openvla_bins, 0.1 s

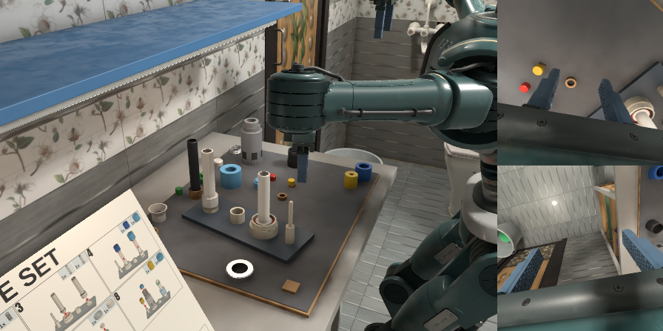R 375 -379 1247, 1 89 46, -45 41 -79, 110. L 125 12 1030, 1 89 46, -15 45 -88, 55. Base. Camera 1427, -1 -89 -46

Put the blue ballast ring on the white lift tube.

128 128 128 128 128 128 255 143 125 138 128 120 124 128 128 128 128
